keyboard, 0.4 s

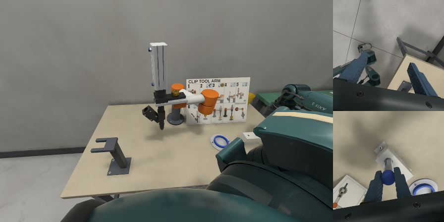R 515 442 387, -1 100 0, -44 -1 -90, 22. L -494 274 -31, 0 100 1, -25 -1 97, 78. Base. Head -34 41. Camera 570, 0 65 76, 100 0 0

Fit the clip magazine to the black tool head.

R> r8 x22
